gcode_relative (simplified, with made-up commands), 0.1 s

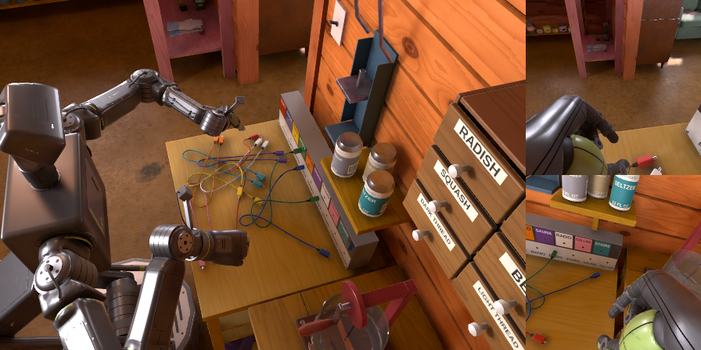R 399 -220 253, 9 37 -93, 97 -23 0, 12, tips 15 28 124, 15 66 125, 7 44 74, -10 40 66, -22 40 59. L 551 310 104, 57 9 -81, 16 -99 0, 12, tips 15 -28 124, 15 -66 125, 6 -44 74, -10 -40 66, -22 -39 59. Base. Camera 323 -703 1125, 18 59 -78, 96 -28 1

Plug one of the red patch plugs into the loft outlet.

T2 G91 G1 X-0.2 Y0.6 Z-9.5 A0.0 B0.0 C0.0 S11.9
